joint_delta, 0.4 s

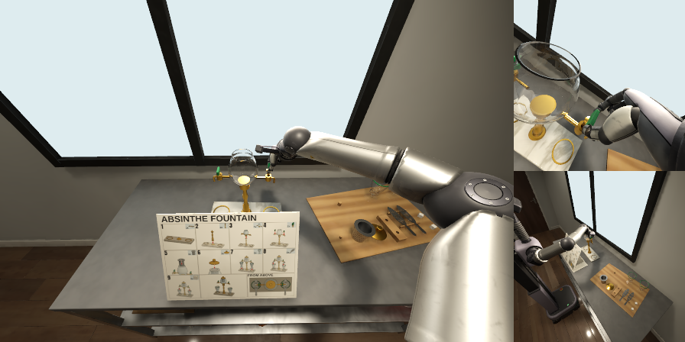R joints 121 35 62 90 90 50 -113, 603 -49 302, 2 27 -96, 100 -6 0, 16, tips 14 20 105, 14 58 106, 5 38 53, -8 36 47. Torso joints 827. Base. Head 0 41. Camera 136 -2 688, 76 0 -66, 0 -100 0

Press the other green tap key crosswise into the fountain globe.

R487512494510489477511485t501521494i502480493m500500500r500500500 B500500500
